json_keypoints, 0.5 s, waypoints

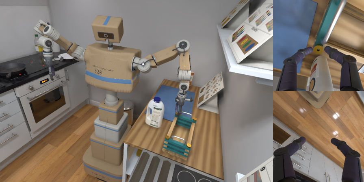R 294 -311 331, 1 0 -100, 80 61 0, 62, tips 0 -40 146, 0 39 147. L 71 581 129, 0 0 -100, 96 30 0, 28, tips 0 23 146, 0 -22 147. Base. Camera 1076 544 837, -83 -24 -50, -32 94 7
{"right": {"points": [293.4, -311.0, 451.5, 261.4, -336.2, 331.4, 326.6, -286.5, 331.6], "thumb": [0.0, -39.6, 146.3], "index": [0.0, 39.0, 146.8]}, "left": {"points": [70.2, 581.2, 248.8, 93.6, 588.6, 128.9, 47.6, 574.3, 128.7], "thumb": [0.0, 22.8, 146.1], "index": [0.0, -22.0, 146.7]}, "base": [0.0, 0.0, 0.000]}

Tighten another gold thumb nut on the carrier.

{"right": {"points": [293.4, -310.8, 451.5, 261.6, -336.1, 331.3, 326.8, -286.4, 331.6], "thumb": [0.0, -39.5, 146.3], "index": [0.0, 38.7, 146.7]}, "left": {"points": [70.8, 581.1, 249.2, 87.1, 591.7, 129.2, 54.7, 570.7, 129.2], "thumb": [0.0, 18.0, 146.2], "index": [0.0, -17.0, 146.7]}}
